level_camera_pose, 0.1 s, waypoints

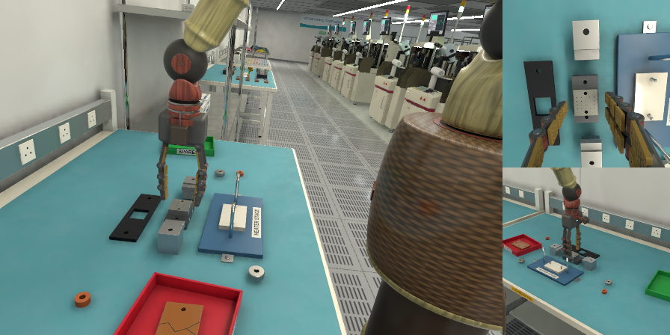R -118 342 642, 0 100 0, 100 0 -2, 63. Camera 1257, 4 38 92, 99 -11 0
R471586411500600500600500498063

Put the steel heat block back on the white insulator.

R471591411499600500600501498062
